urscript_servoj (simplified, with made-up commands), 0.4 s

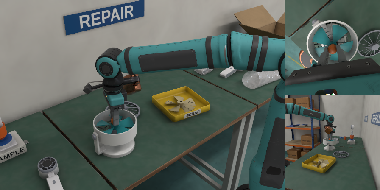R joints -38 -6 110 0 76 143, 477 331 923, 0 0 -100, 97 -25 0, 26. Camera -307 732 1559, 71 -47 -52, -56 -83 0
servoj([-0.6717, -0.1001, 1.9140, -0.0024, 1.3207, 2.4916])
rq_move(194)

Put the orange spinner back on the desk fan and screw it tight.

servoj([-0.6722, -0.0980, 1.9143, -0.0054, 1.3255, 2.0931])
rq_move(166)
